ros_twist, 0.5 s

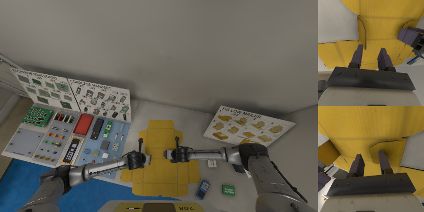R 203 -64 31, 1 42 -91, -2 -91 -42, 39. L 184 80 98, 3 -23 -97, -14 -97 22, 40. Base. Head 0 69. Camera 216 0 920, 36 0 -93, 0 -100 0

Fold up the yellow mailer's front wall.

right_twist: {linear: {x: 0.000, y: 0.000, z: 0.000}, angular: {x: 0.00, y: 0.00, z: 0.00}}
right_gripper: {position: 0.040}
left_twist: {linear: {x: -0.103, y: 0.003, z: 0.013}, angular: {x: 0.34, y: -0.36, z: -0.53}}
left_gripper: {position: 0.040}
cmd_vel: {linear: {x: 0.000, y: 0.000}, angular: {z: 0.000}}
head: {pan: 0.00, tilt: 0.00}
